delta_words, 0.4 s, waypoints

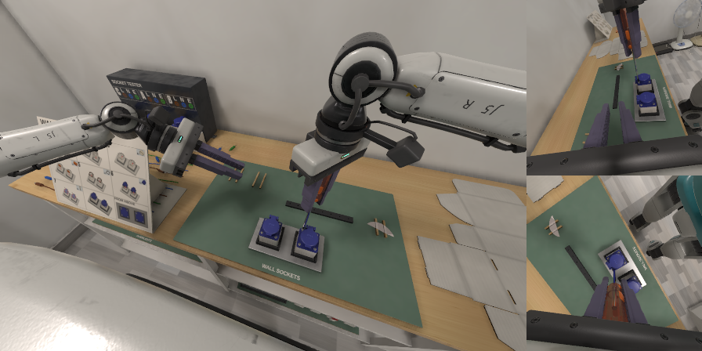R 109 323 219, 0 100 0, -84 0 -53, 25. L -67 330 322, 83 55 0, -12 19 -97, 20. Base. Camera 545, 0 74 68, 100 0 0

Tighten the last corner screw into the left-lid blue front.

R right 1 down 8 away 1 cw 32 close 25 L right 0 B500500500
